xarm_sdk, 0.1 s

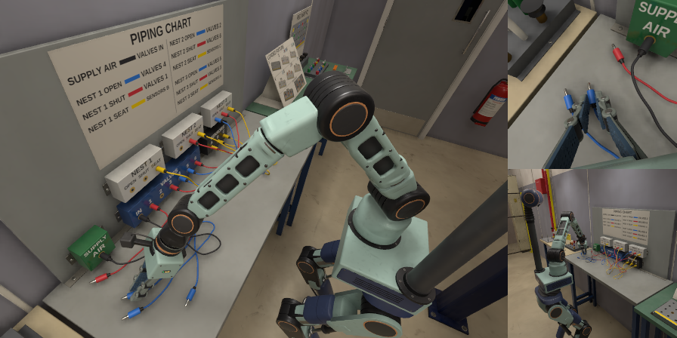R 532 430 24, 35 40 -85, 75 -66 0, 13. Base. Camera 204 568 696, 27 -69 -67, -90 -43 8
arm.set_servo_cartesian([531.9, 430.2, 24.3, -179.8, -31.9, 48.6])
arm.set_gripper_position(83)
base.move(0.0, 0.0, 0.0)

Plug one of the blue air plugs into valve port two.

arm.set_servo_cartesian([531.8, 429.5, 27.9, -179.7, -31.9, 48.6])
arm.set_gripper_position(0)
base.move(-0.1, 0.0, 0.0)
